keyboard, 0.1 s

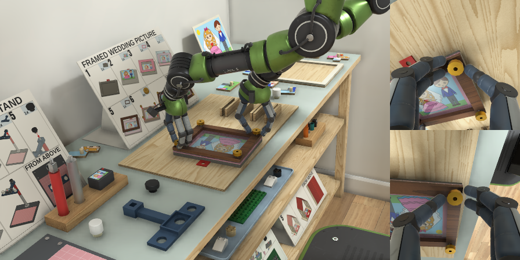R 131 630 1276, 2 100 1, 95 -1 -31, 28, tips 0 -23 146, 12 22 147, -12 22 147. L -96 632 1239, 2 100 -1, -53 2 84, 28, tips 0 23 145, 12 -22 146, -12 -22 146. Base. Camera 684, -3 44 90, 100 8 0

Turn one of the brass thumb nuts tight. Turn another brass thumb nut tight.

R> r1 q1 L> w1 q1 x1
